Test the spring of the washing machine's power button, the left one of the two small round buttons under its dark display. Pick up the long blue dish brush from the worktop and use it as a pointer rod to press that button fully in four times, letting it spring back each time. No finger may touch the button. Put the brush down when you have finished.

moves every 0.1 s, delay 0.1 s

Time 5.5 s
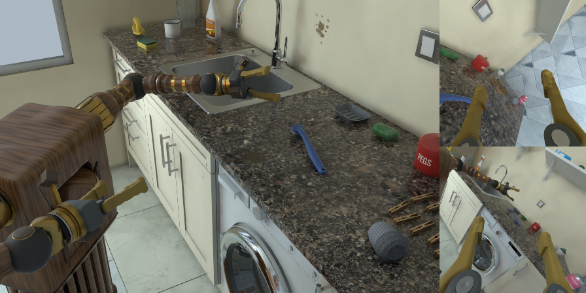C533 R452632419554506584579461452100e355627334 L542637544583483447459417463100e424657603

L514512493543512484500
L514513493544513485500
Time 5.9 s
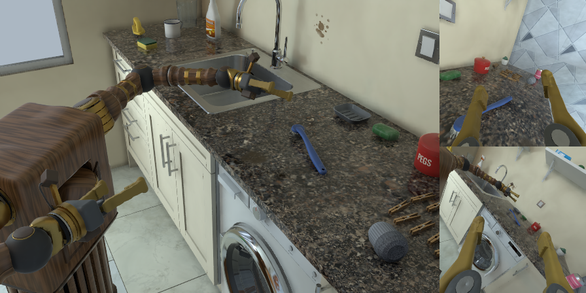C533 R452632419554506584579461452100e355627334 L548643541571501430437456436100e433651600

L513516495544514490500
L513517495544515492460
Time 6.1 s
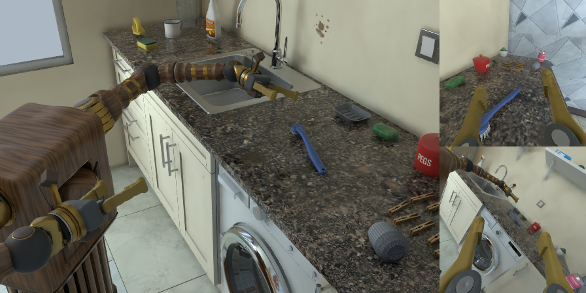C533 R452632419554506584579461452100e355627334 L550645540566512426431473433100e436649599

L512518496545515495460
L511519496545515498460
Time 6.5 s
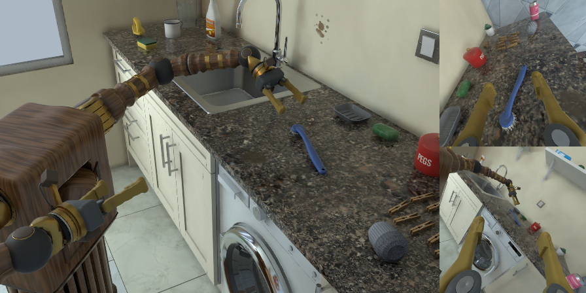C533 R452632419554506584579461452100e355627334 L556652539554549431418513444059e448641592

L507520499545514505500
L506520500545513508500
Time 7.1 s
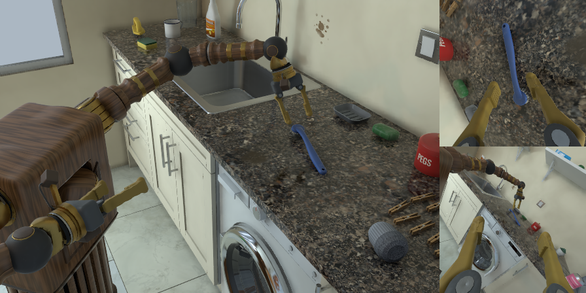C533 R452632419554506584579461452100e355627334 L560662539532592478406530486051e466624570

R496498499 L497503501
hold
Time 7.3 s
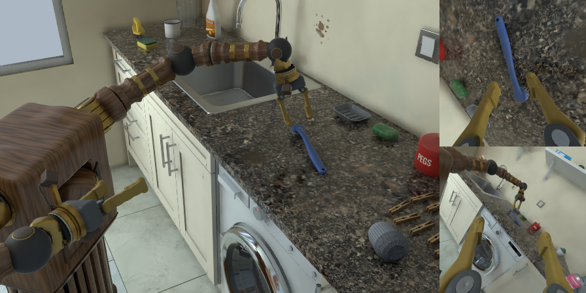C533 R452632419554506584579461452100e355627334 L560663539530594483405529489051e467623567

hold
hold
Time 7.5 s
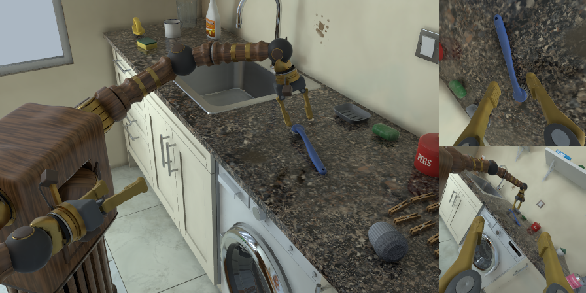C533 R452632419554506584579461453100e355627334 L560663539530594484405528489051e467623567

hold
hold
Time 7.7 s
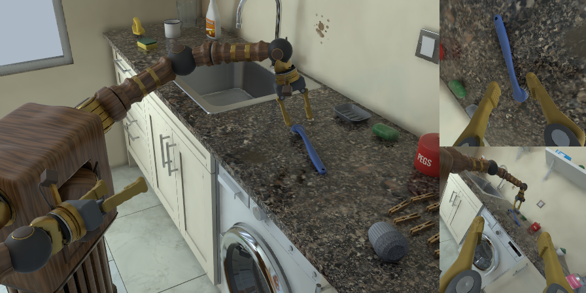C533 R452632419554506584579461452100e355627334 L560663539530594484405528489051e467623567

hold
L496499501
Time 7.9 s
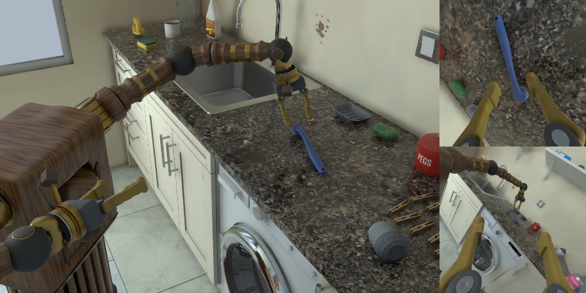C533 R452632419554506584579461453100e355627334 L560663539530594484405528489051e467623567

hold
hold
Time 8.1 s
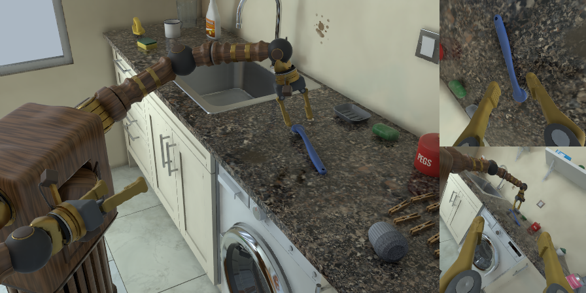C533 R452632419554506584579461453100e355627334 L560663539530594484405528489051e467623568

L503514498501500500492
L509528496
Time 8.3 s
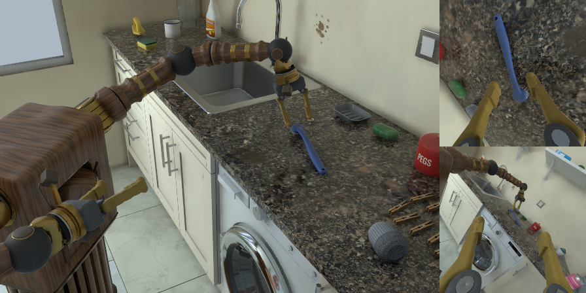C533 R452632419554506584579461453100e355627334 L560664539530594484405529489049e468623567

L513537495
L511535495500500499500
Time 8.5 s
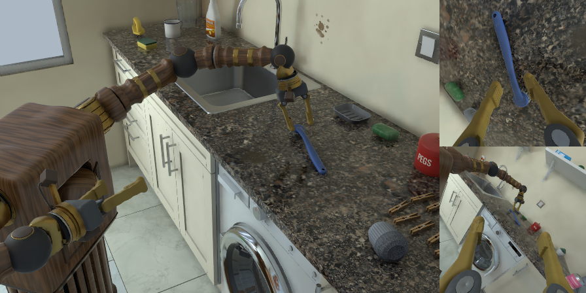C533 R452632419554506584579461452100e355627334 L564671538530594484405528489043e470625565

L507527496
L503519497
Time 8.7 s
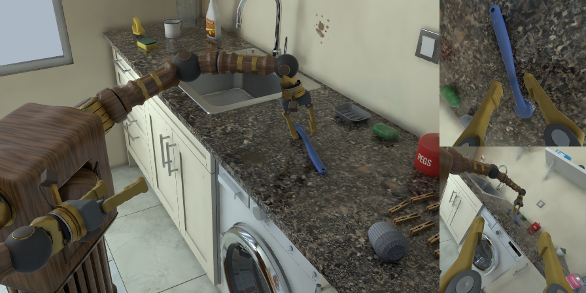C533 R452632419554506584579461452100e355627334 L566677537530594484405529489043e472627564

hold
L497503499
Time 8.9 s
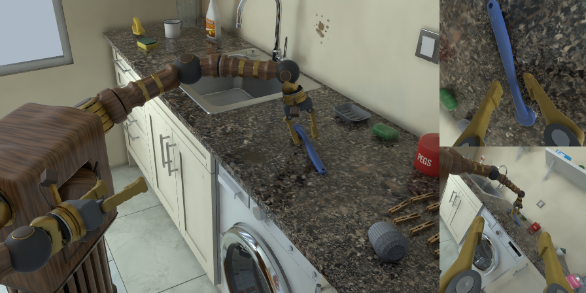C533 R452632419554506584579461452100e355627334 L566679536530594484405529489043e472628563

hold
L496499501500500500460
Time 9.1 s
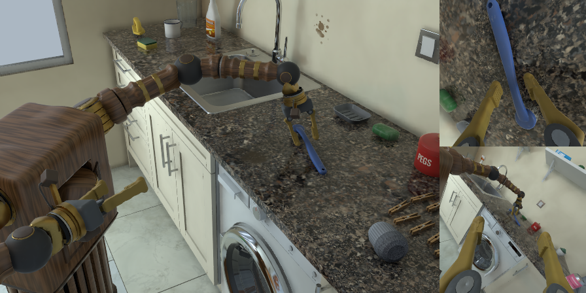C533 R452632419554506584579461452100e355627334 L567680536531594484405529489043e472628563

L496499501500500500460
L496499501500500500460
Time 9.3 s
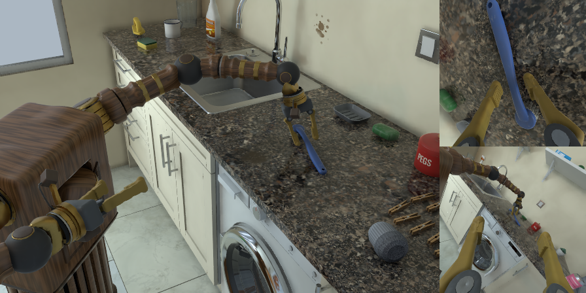C533 R452632419554506584579461452100e355627334 L567680536530594484405529489029e472628563

L496499501500500500471
hold
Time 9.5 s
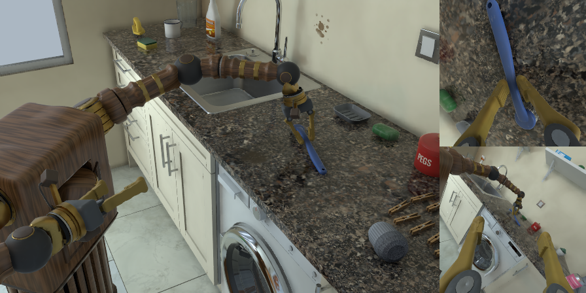C533 R452632419554506584579461452100e355627334 L567680536530594484405529489016e472628563

hold
L496496500
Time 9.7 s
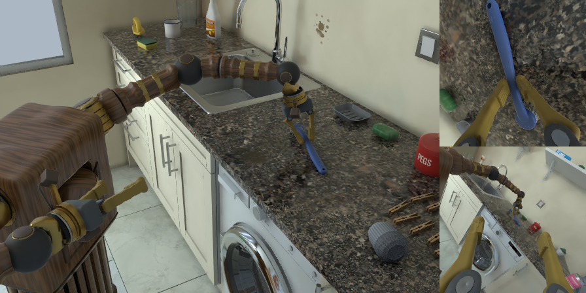C533 R452632419554506584579461452100e355627334 L567680536530594484405529489015e472629563

L494482499
L492465498
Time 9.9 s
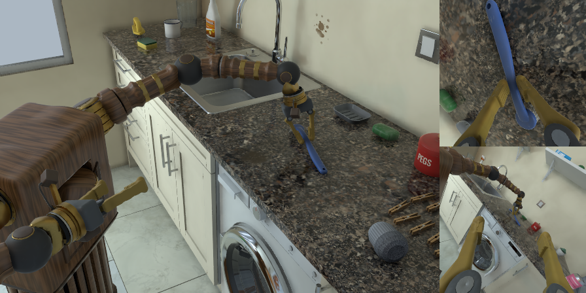C533 R452632419554506584579461453100e355627334 L567678536530594484405529489015e472628563

L486451496
L481449494e504486483
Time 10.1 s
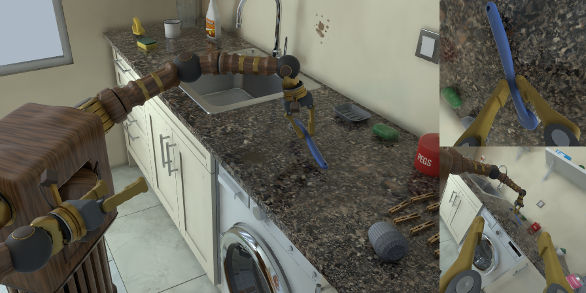C533 R452632419554506584579461453100e355627334 L566672536530594484405529489014e472626562

L483463495
hold
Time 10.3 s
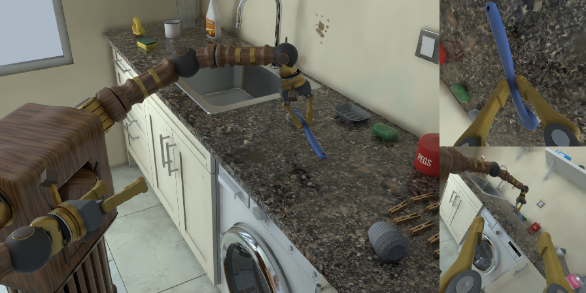C533 R452632419554506584579461453100e355628334 L562662534531594484405529489014e469621563

L495495500
hold
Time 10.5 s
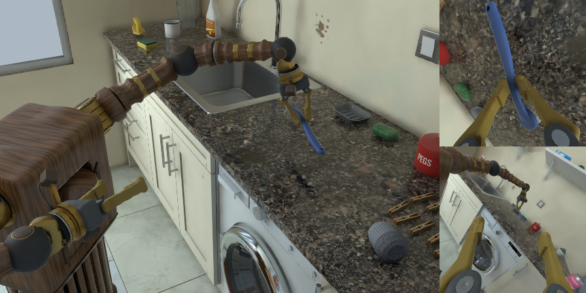C533 R452632419554506584579461452100e355628335 L562661534530594484405529489014e469621563

hold
L486499489499494500500
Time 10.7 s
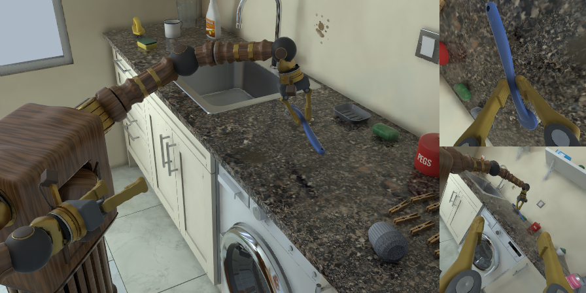C533 R452632419554506584579461452100e355628335 L562661534530594484405529489014e469621563

L475499476498488501500
L463499463497483502500
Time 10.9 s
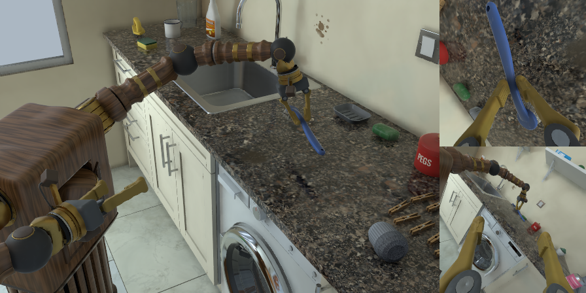C533 R452632419554506584579461453100e355628335 L560661532531594484405529485014e469621564

L457499456496480502500
L454500452495479503500e500490493
